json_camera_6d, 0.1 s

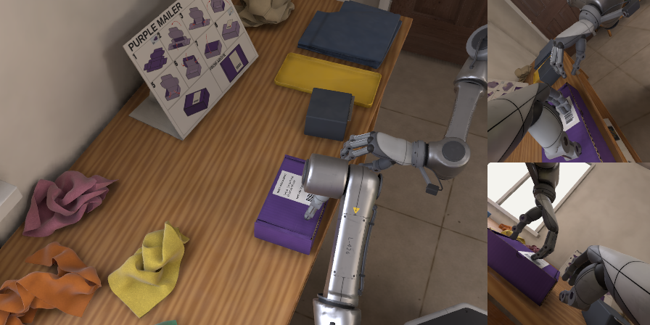R 262 3 1264, -69 33 65, -69 -57 -45, 19, tips 16 33 135, 25 69 136, 7 68 135, -11 69 131. L 162 91 1183, -17 66 73, -29 68 -68, 66, tips 12 -10 134, 23 -92 135, 8 -92 136, -11 -92 132. Base. Camera 1832, -1 -64 -77
{"right": {"position": [0.262, 0.003, 1.264], "rotation": [-0.224, 0.756, -0.616, -0.691, -0.569, -0.446], "gripper": 0.019, "thumb": [0.016, 0.033, 0.135], "index": [0.025, 0.069, 0.136], "middle": [0.007, 0.068, 0.135], "ring": [-0.011, 0.069, 0.131]}, "left": {"position": [0.162, 0.091, 1.183], "rotation": [0.941, 0.330, -0.074, -0.291, 0.677, -0.676], "gripper": 0.066, "thumb": [0.012, -0.010, 0.134], "index": [0.023, -0.092, 0.135], "middle": [0.008, -0.092, 0.136], "ring": [-0.011, -0.092, 0.132]}, "base": [0.000, 0.000, 0.000]}

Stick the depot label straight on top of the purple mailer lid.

{"right": {"position": [0.269, -0.026, 1.268], "rotation": [-0.199, 0.755, -0.625, -0.731, -0.539, -0.419], "gripper": 0.020, "thumb": [0.016, 0.032, 0.135], "index": [0.025, 0.069, 0.135], "middle": [0.007, 0.068, 0.136], "ring": [-0.011, 0.070, 0.131]}, "left": {"position": [0.164, 0.097, 1.187], "rotation": [0.930, 0.363, -0.063, -0.304, 0.660, -0.687], "gripper": 0.067, "thumb": [0.012, -0.010, 0.134], "index": [0.026, -0.092, 0.136], "middle": [0.008, -0.095, 0.137], "ring": [-0.012, -0.092, 0.132]}, "base": [0.000, 0.000, 0.000]}
